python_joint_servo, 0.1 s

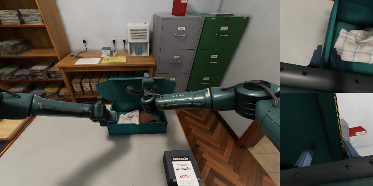R joints 86 19 -109 86 -5 -68 21, 679 -63 271, 100 -1 -10, 10 -2 100, 64. L joints 90 27 -124 88 49 -47 -92, 592 142 82, 57 -1 -82, -1 -100 0, 23. Torso joints 472. Base. Head -3 36. Camera 117 -4 596, 81 -4 -58, -5 -100 0
right.servo_j([1.502, 0.335, -1.910, 1.501, -0.085, -1.186, 0.370])
right.gripper.move(0.064)
left.servo_j([1.578, 0.466, -2.158, 1.543, 0.847, -0.813, -1.599])
left.gripper.move(0.023)
torso.move(0.472)
base.move(0.000, 0.000, 0.000)
head.move(-0.050, 0.620)

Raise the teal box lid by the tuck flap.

right.servo_j([1.531, 0.389, -1.919, 1.687, -0.047, -1.304, 0.344])
right.gripper.move(0.068)
left.servo_j([1.578, 0.465, -2.158, 1.542, 0.849, -0.813, -1.600])
left.gripper.move(0.034)
